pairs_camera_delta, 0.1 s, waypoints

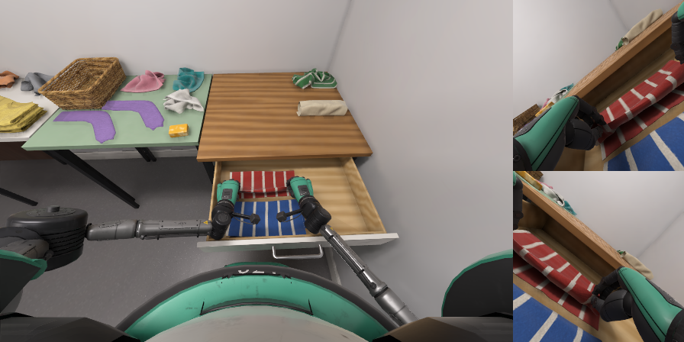R 142 70 709, -6 13 99, -11 -99 13, 0, tips 19 46 122, 23 58 126, 5 51 124, -12 48 122, -27 50 109. L -83 80 701, 2 13 99, -3 99 -13, 0, tips 12 -49 121, 24 -54 125, 2 -56 126, -13 -48 122, -28 -50 109. Base. Head 0 52. Camera 1349, 0 -57 -82

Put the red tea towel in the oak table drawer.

R: position x=+0 y=+5 z=+1 rotation rx=-0.9 ry=+0.0 rz=+0.1 thumb thumb_x=+1 thumb_y=+25 thumb_z=-14 index index_x=-4 index_y=-23 index_z=-10 middle middle_x=+0 middle_y=-7 middle_z=-4 ring ring_x=+0 ring_y=+1 ring_z=+0 little little_x=+0 little_y=+0 little_z=+0 | L: position x=+0 y=+6 z=+1 thumb thumb_x=+7 thumb_y=-23 thumb_z=-13 index index_x=-5 index_y=+19 index_z=-9 middle middle_x=+2 middle_y=+12 middle_z=-6 ring ring_x=+0 ring_y=+0 ring_z=+0 little little_x=+0 little_y=-1 little_z=+0 | base forward=+0 left=+0 turn_left=+0.0
